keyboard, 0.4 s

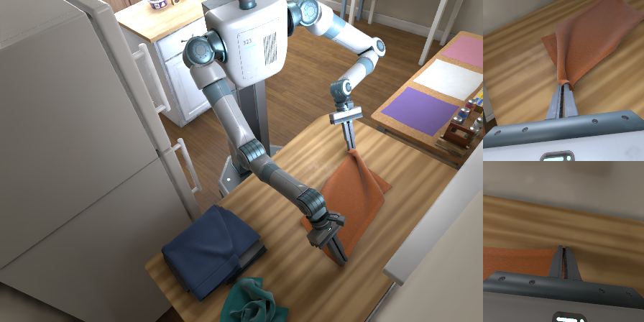R 217 1071 421, 39 82 -41, -72 0 -69, 6. L 358 1063 925, 16 79 -59, -96 -1 -26, 5. Base. Camera 1882, -9 76 64, 99 12 0

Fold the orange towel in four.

R> a17 r1 s16 L> d4 r9 w6 z39
